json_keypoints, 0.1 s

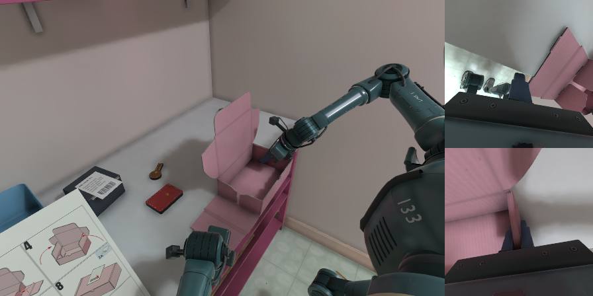R 510 -217 806, 60 4 -80, 10 -100 3, 9. L 411 158 770, 20 -42 -89, 34 -82 46, 0. Base. Camera 181 413 1359, 52 -62 -58, -78 -63 -2
{"right": {"points": [437.8, -221.7, 901.8, 508.6, -202.6, 805.7, 511.4, -231.8, 806.4]}, "left": {"points": [386.4, 208.3, 876.3, 414.0, 150.2, 774.5, 407.3, 166.6, 765.3]}, "base": [0.0, 0.0, 0.000]}

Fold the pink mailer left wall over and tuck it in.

{"right": {"points": [436.5, -221.9, 894.0, 508.8, -208.2, 798.7, 510.8, -228.1, 799.4]}, "left": {"points": [387.5, 197.1, 874.4, 415.1, 139.1, 772.5, 408.3, 155.5, 763.3]}, "base": [0.0, -0.1, 0.000]}
